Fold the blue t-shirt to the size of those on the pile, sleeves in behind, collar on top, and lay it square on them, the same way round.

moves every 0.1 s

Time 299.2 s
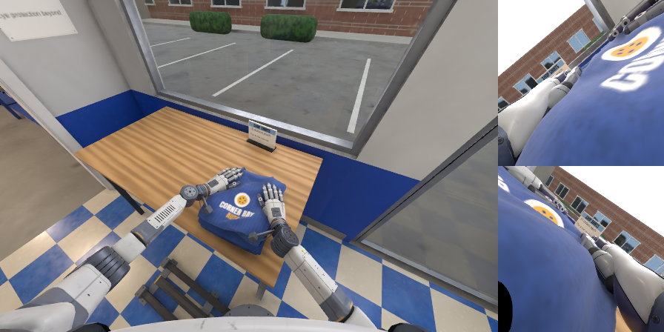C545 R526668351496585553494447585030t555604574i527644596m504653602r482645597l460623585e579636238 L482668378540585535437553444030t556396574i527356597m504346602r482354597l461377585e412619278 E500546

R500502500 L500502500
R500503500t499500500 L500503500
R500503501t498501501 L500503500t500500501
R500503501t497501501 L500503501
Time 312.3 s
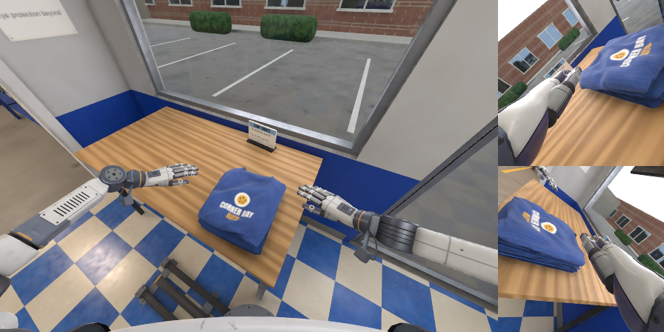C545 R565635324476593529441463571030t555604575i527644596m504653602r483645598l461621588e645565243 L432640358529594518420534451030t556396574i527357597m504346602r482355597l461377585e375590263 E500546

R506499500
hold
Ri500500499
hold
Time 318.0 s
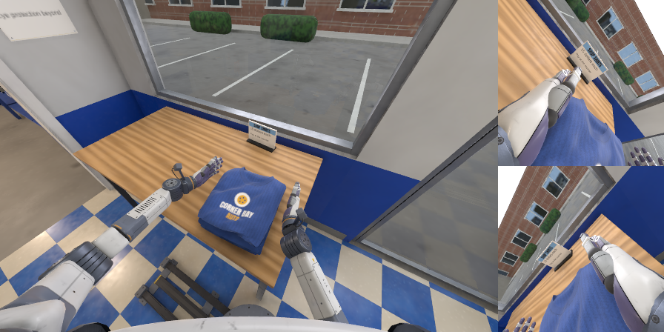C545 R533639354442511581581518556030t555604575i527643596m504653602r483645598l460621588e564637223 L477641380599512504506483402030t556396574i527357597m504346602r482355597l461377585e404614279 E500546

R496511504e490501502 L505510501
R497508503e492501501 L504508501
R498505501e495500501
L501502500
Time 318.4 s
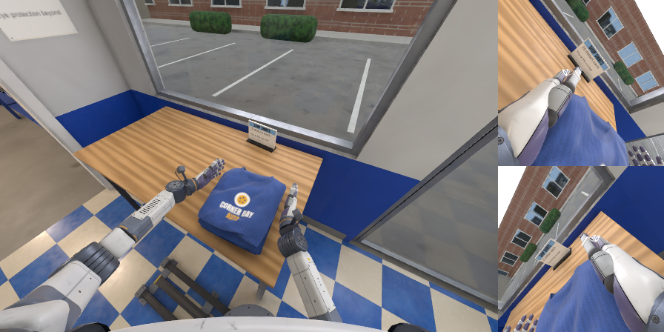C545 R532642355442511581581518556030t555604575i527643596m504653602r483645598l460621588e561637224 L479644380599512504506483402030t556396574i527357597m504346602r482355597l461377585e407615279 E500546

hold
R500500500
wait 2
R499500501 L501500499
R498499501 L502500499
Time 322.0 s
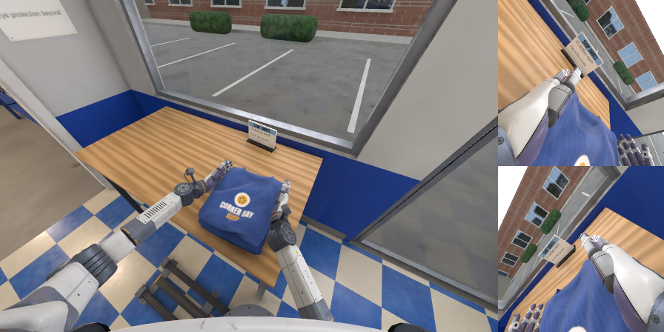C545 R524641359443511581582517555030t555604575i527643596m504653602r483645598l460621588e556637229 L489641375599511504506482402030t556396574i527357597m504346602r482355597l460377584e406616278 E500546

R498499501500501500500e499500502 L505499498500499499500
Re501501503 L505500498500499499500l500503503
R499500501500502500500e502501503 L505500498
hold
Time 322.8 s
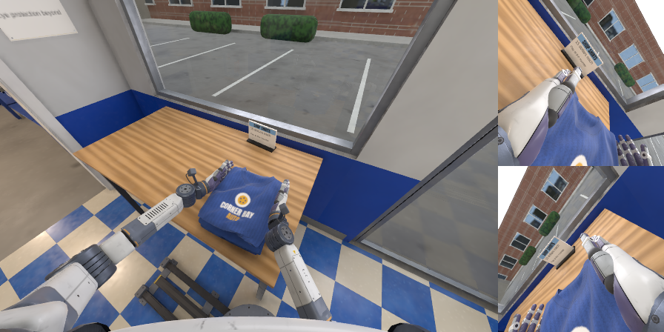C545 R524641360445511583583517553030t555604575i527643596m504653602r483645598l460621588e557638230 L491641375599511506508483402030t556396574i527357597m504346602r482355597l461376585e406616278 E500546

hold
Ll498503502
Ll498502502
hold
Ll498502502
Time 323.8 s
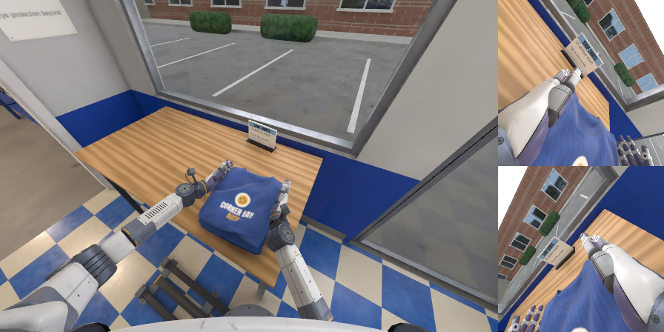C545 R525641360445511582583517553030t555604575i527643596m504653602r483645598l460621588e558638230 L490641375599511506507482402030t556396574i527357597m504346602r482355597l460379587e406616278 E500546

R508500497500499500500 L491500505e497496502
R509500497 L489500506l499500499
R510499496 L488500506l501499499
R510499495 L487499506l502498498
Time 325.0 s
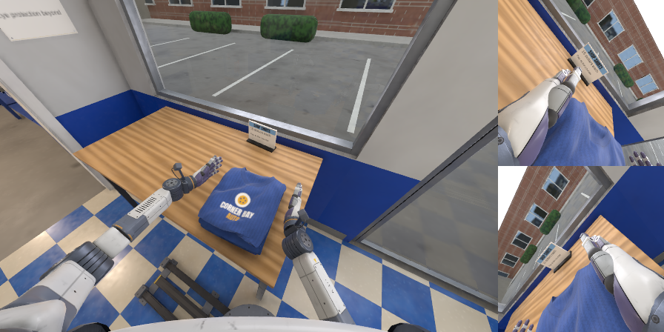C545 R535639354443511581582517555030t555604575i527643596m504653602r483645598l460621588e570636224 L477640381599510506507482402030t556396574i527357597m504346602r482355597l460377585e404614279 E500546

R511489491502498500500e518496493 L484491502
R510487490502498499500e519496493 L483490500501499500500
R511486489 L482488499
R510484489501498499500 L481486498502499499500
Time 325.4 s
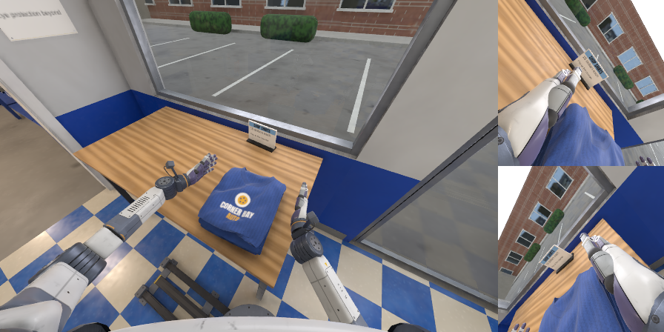C545 R540634350440510580580516558030t555604575i527643596m504653602r483645598l460621588e577634221 L469636382599510507509484402030t556396574i527357597m504346602r482355597l460377585e400612277 E500546

R511482489501498500500 L481485498
R510480488502498500500 L480484497
R510479488502498500500 L480483496501500499500
R509478487501498500500e525490494 L479482495
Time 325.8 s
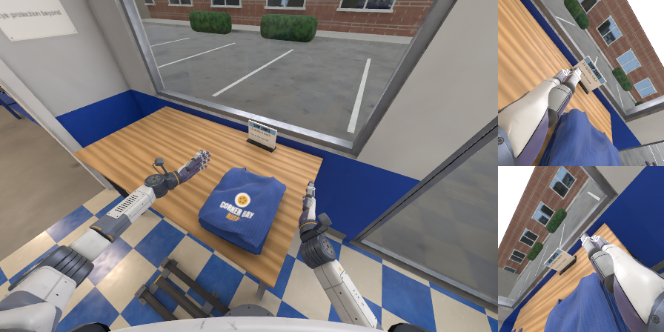C545 R543627345439508578579514560030t555604575i527643596m504653602r483645598l460621588e585632218 L462630381599508508509485402030t556396574i527357597m504346602r482355597l460377585e395609275 E500546

R510477487501498499500 L479481494501499499500
R509478487501498499500 L479480495501499500500e483487492
R509479488501498500500 L481482495e485488493
R507481489501498500500 L484485496501500499500e488490494
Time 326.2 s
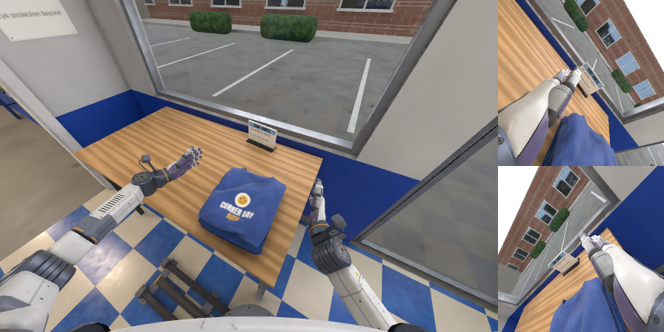C545 R547619340437508577577513562030t555604575i527643596m504653602r483645598l460621588e594628216 L454623379599508509510486401030t556396574i527357597m504346602r482355597l460377585e389605272 E500546

R506484491 L487487497501500499500e493496494
R505488494501499500500 L490490497e496499494
R503491496 L493492497e498501495
R502495497 L495496498
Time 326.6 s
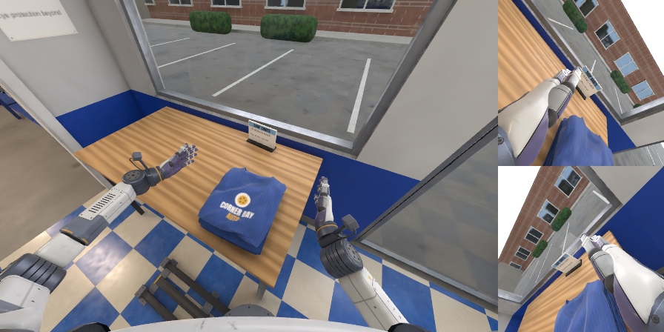C545 R549614338436507576576513563030t555604575i527643596m504653602r483645598l460621588e599625215 L450619377599507509510487401030t556396574i527357597m504346602r482355597l460377585e387604269 E500546

hold
hold
hold
hold
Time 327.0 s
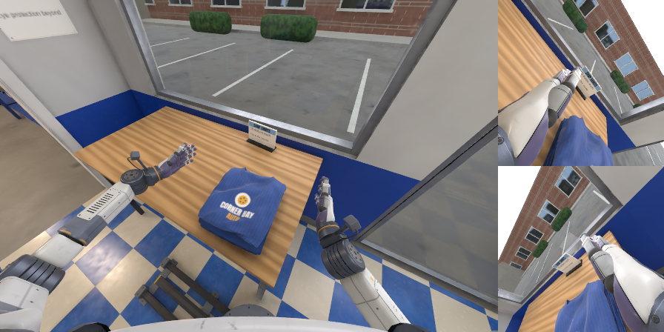C545 R549613337435507576576513563030t555604575i527643596m504653602r483645598l460621588e599625214 L450618377599507509510487401030t556396574i527357597m504346602r482355597l460377585e387604269 E500546

hold
hold
hold
hold
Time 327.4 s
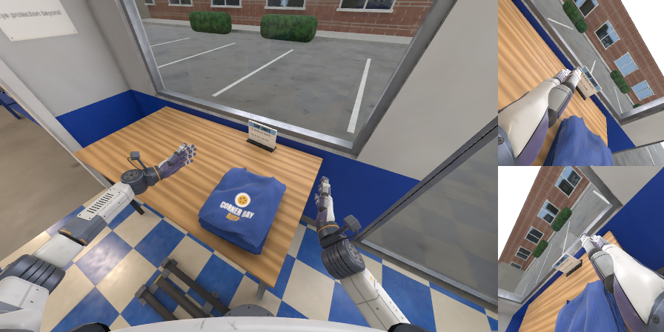C545 R549613337435507576576513563030t555604575i527643596m504653602r483645598l460621588e599625214 L450618377599507509510487401030t556396574i527357597m504346602r482355597l460377585e387604269 E500546

hold
hold
hold
hold
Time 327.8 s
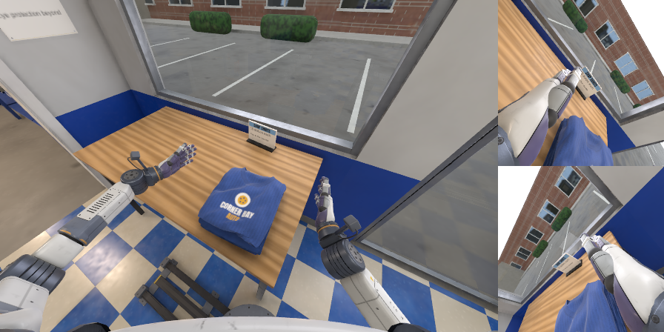C545 R549613337435507576576513563030t555604575i527643596m504653602r483645598l460621588e599625214 L450618377599507509510487401030t556396574i527357597m504346602r482355597l460377585e387604269 E500546

done
